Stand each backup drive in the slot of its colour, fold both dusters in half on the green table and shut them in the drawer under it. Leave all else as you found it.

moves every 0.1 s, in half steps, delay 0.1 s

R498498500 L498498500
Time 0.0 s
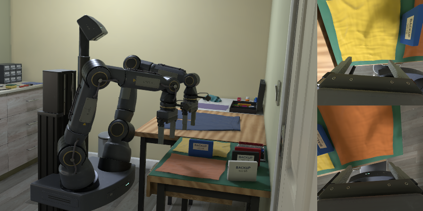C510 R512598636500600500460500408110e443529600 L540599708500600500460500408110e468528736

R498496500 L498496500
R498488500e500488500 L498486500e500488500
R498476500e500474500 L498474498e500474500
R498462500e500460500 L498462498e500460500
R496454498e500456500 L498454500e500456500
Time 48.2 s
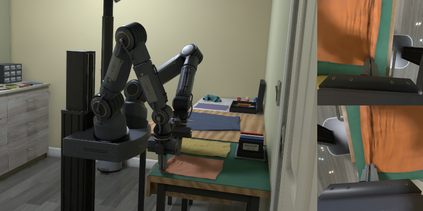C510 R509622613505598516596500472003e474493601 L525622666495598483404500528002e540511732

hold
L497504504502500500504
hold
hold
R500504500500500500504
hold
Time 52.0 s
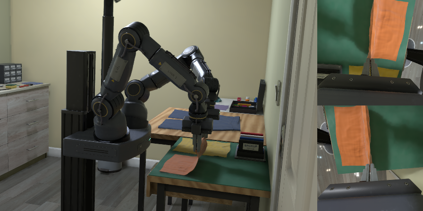C510 R541599604505598517597500475002e476493603 L554599657496598483403500524002e542513739

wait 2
R487506504 L487506504
R473516506 L475516506
R451532512 L456530511500502500500
R433544515500502502500 L439542516
R420552519500504502500 L424552520500504500500
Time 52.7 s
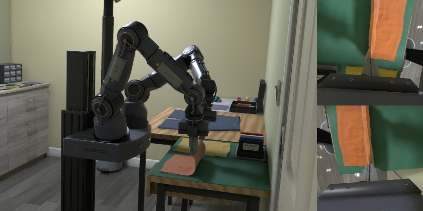C510 R536602605505598517597500476002e475492603 L550602658496598483403500524002e542513739

R418554521 L422554520e500500488
R418554521500502500500 L424556520e501502480
R430548517500502500500 L434548518500502500500e500502476
R452540510500502500500 L454540511
R475532506 L477532506500502500500
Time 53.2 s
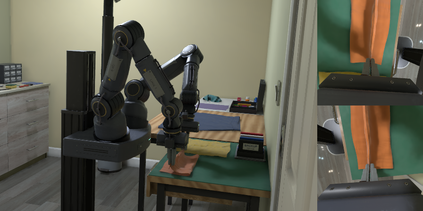C510 R516616610505598517596500473002e471492601 L531616663496598483404500526002e541512735

R496524501 L496524501
R504518501500500500532 L504520501500500500532
R504510499 L504518503
hold
R500500500 L495512503
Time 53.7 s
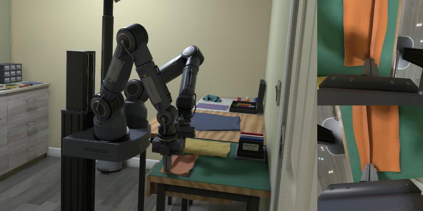C510 R514622610505598517596500473002e475494599 L529621663496598482404501527002e542513733

hold
hold
hold
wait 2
R495500503 L495502503
R489500504 L489502504
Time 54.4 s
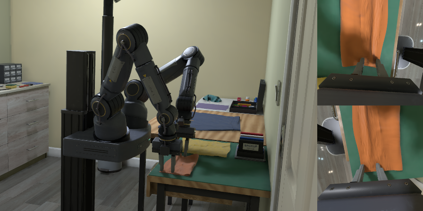C510 R514622610505598517596500473034e475495599 L529622663495598483404500527034e542514732

R485500506 L483502505
R481500507 L481502507
R483500507 L483502507
R485498506 L487500506
R491488505 L491488505
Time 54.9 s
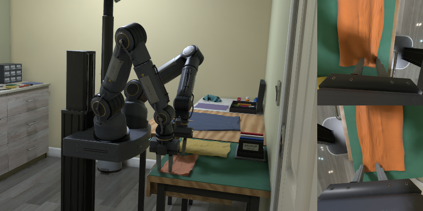C510 R511622611505598517596500473034e474494599 L526622664496598483404500527034e541512731

R495474503 L495474503
R498448510 L499448508
R503430521 L503430521
R511440555 L512438553
R520464586 L519464584e474476595
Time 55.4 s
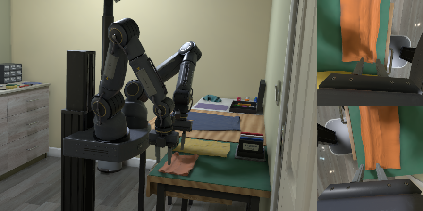C510 R510613613505598517596500472034e465489604 L525613666496598483404500527034e537507737

R526484603500498502500 L523486605e471484601
R527492610e543494535 L523494609500498500500e464484599
R526496612500498500500 L522496611
R527498610500498498500 L522498611
R527498610 L523498609500498500500
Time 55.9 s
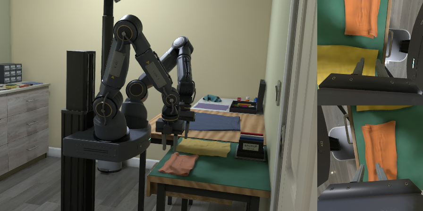C510 R517608638504599516596501474034e471486613 L531608691496598483403500526034e528502762

R525496607 L521498607
R525496607502498500500 L523496609502498500500
R527496610 L523496609
R527498608500498500500 L523498609502498500500
R525500605 L521502607e443496539
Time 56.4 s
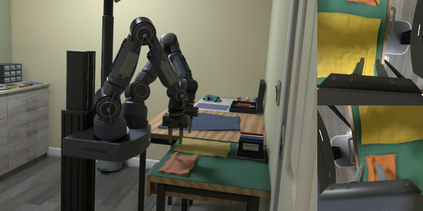C510 R524607666504599517597500475034e484487626 L537607719496598483403500525034e511497780

R519518584 L516518586
R514538563502498498500 L512536563
R509542534 L507542534500500500500
R502532511 L502532512
R496516499 L498516500
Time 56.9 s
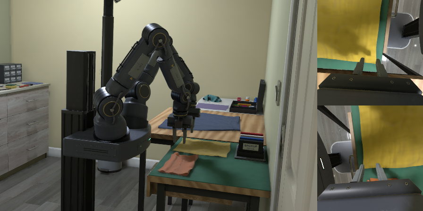C510 R529613686504599517597500476034e496492642 L542613739495598483403500524034e505500788

R496504497
hold
hold
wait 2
R499500496 L498498498
L497498495
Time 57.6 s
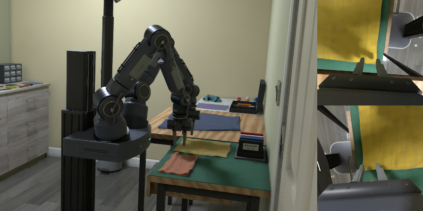C510 R529616686504598517597500476034e497493642 L542616739496598483403500524034e507501788

hold
hold
hold
R494506497 L496506497
R493516495500502500500 L497516495
R493524495 L497524493
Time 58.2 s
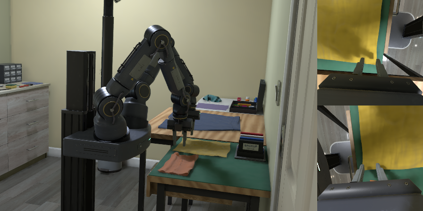C510 R529616685504598517597500476034e497493642 L541616738496598483403500524034e508502788

R494526497 L497526493
R496524497 L496524497500502500500
R496518499 L496518497
R498510500 L498510500
hold
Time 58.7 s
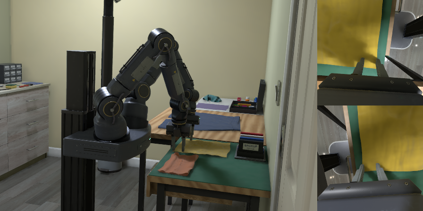C510 R528622685504598517597500475034e501496645 L541622738495598483403500525034e513505789

hold
hold
R498502500500500500495 L498504500500500500495
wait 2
R498502500500500500495
L498504500500500500495
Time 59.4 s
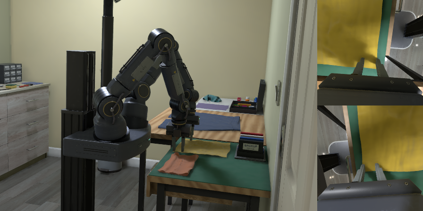C510 R528622685504599517597500475029e501496645 L541622738496598483403500525032e513505789

R498502498500500500495 L496504499500500500495
L496504499500500500495
R498502498500500500495 L496504499500498500495
L498504500500498500495
R496502499500500500495 L498504500500500500495
